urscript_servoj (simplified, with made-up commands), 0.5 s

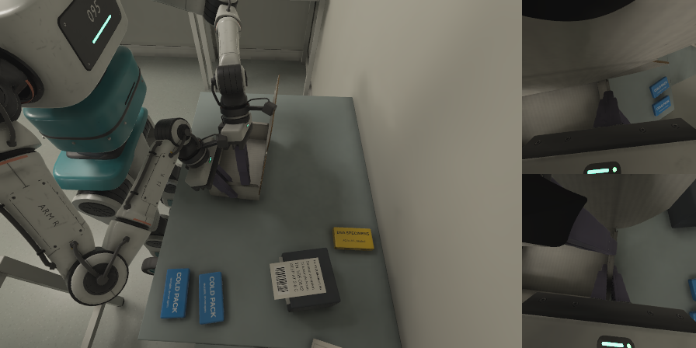R joints 32 39 -67 129 21 -97 78, 385 -149 33, 42 -4 -90, -10 -99 0, 9. L joints 71 9 -88 92 -112 62 -102, 423 -144 91, 11 -45 -89, -12 -89 44, 0. Torso joints 406. Base. Camera 474 -518 703, -1 54 -84, 100 3 0
right: servoj([0.5637, 0.6841, -1.1677, 2.2518, 0.3597, -1.6858, 1.3584])
right: rq_move(236)
left: servoj([1.2356, 0.1490, -1.5407, 1.6023, -1.9585, 1.0842, -1.7732])
left: rq_move(255)
set_torso([0.406])
set_base([0.000, 0.000, 0.0000])

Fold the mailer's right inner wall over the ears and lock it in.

right: servoj([0.5624, 0.6859, -1.1650, 2.2457, 0.3722, -1.6786, 1.3556])
right: rq_move(238)
left: servoj([1.2030, 0.1446, -1.5733, 1.5639, -1.9805, 1.0611, -1.7917])
set_torso([0.405])
